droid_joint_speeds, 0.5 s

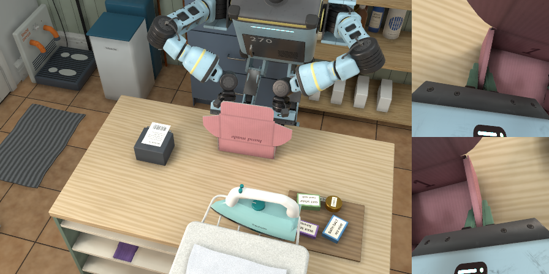R joints 134 28 -122 117 -127 63 -78, 527 -112 26, 50 2 -86, 3 -100 0, 9. L joints 138 23 -125 116 -122 63 -72, 527 98 35, 50 1 -87, 4 -100 1, 11. Torso joints 333. Base. Camera 1757 225 1363, -65 -22 -73, -28 96 -4

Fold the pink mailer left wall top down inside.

[0.00, 0.00, 0.00, 0.00, 0.00, 0.00, 0.00, 0.92, -0.04, -0.02, -0.01, -0.01, -0.04, 0.01, 0.03, 0.92, 0.000, 0.000, 0.000, 0.000]
